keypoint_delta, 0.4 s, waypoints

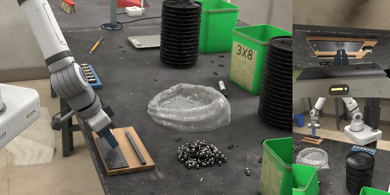R -71 586 993, 44 87 24, -47 -1 88, 4. Camera 1385, 1 42 91, 100 -3 0

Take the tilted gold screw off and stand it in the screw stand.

R522480513451523468447523476
